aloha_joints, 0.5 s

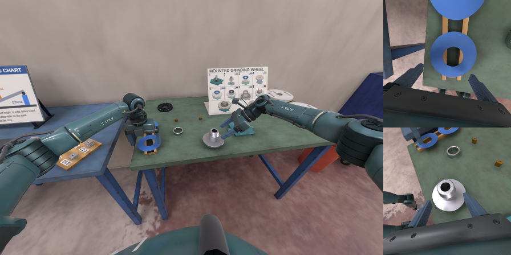R joints 86 22 -103 47 -40 64 -80, 617 -84 85, -1 68 -74, 100 0 -1, 76. L joints 64 44 -62 84 -111 97 48, 525 280 55, 1 2 -100, 24 -97 -1, 110. Torso joints 404. Base. Camera 115 10 494, 78 9 -62, 12 -99 0
[1.116, 0.761, -1.082, 1.463, -1.930, 1.694, 0.839, 1.00, 1.499, 0.388, -1.793, 0.824, -0.695, 1.121, -1.400, 0.69, 0.404, 0.000, 0.000, 0.000]

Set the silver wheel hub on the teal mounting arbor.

[1.117, 0.760, -1.082, 1.463, -1.930, 1.694, 0.838, 1.00, 1.465, 0.335, -1.790, 0.783, -0.701, 1.094, -1.406, 0.69, 0.404, 0.000, 0.000, 0.000]
